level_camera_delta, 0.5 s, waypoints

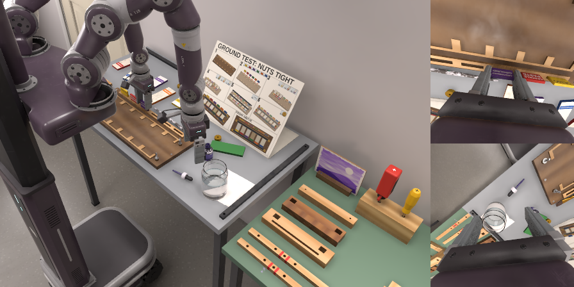R -49 824 876, 0 100 0, -35 0 94, 94. L -268 952 1274, -1 100 -1, -71 0 71, 47. Base. Camera 1828, 1 68 74, 100 -2 0

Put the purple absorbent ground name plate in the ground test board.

R500500500 L500503500500500500490 B500500500
